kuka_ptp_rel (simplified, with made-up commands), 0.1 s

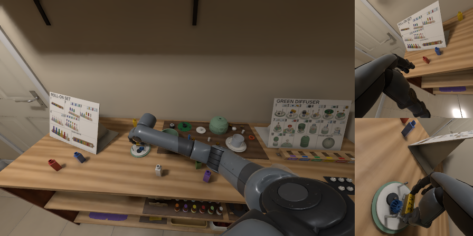R joints 43 24 -44 84 37 -62 -5, 662 -38 44, 14 -17 -97, 63 78 -5, 29, tips 17 13 124, 26 72 125, 6 45 64, -14 43 56. L joints -6 57 37 135 67 -99 20, 426 428 292, 0 1 -100, -100 0 0, 96, tips 17 13 122, 29 -106 123, 6 -107 125, -18 -107 121. Torso joints 704. Base. Head -25 38. Camera 127 -37 611, 71 -33 -62, -43 -90 0

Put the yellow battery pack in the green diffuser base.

R: PTP_REL {A1 -0.68, A2 0.20, A3 0.34, A4 0.62, A5 -0.11, A6 0.83, A7 0.03}
R: GRIP(13.8)
L: PTP_REL {A1 0.00, A2 0.00, A3 0.03, A4 0.05, A5 0.01, A6 -0.03, A7 0.03}
